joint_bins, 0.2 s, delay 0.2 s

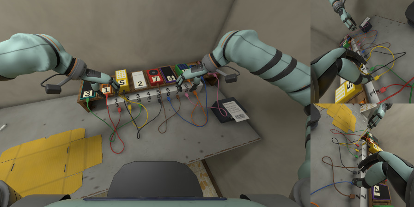R joints 66 65 -43 115 126 -83 5, 429 -130 218, 0 0 -100, 17 99 0, 28, tips 13 19 104, 20 59 105, 5 60 105. L joints 76 87 -58 127 128 -64 3, 390 178 230, 0 0 -100, -34 94 0, 30, tips 12 -18 105, 20 -61 105, 5 -61 105. Torso joints 268. Base. Head 0 48. Camera 123 0 536, 59 0 -81, 0 -100 0

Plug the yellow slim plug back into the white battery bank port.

128 128 128 128 128 128 128 89 128 128 128 128 128 128 128 128 128 129 128 129 134 128 129 132 96 128 128 128 128 128 128 128 128 128 128 128 128 128 128 128
